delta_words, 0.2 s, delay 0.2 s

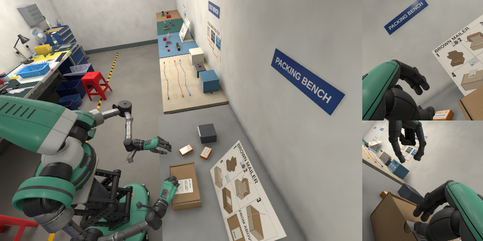R -141 863 413, 28 71 65, 26 -71 66, 4, tips 13 36 125, 24 56 126, 6 56 125, -10 40 66, -22 39 59. L -168 777 561, 74 68 -2, -68 74 0, 28, tips 15 -25 124, 24 -68 125, 6 -68 125, -10 -40 66, -22 -39 59. Base. Camera 961, -8 69 72, 99 11 0

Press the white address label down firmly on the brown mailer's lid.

R left 1 up 1 near 1 tipaway 0 open 15t508486502i500503500m500503500r500500500l500500500 L right 1 open 1t500500500i500500500m500500500r500500500l500500500 B500500500
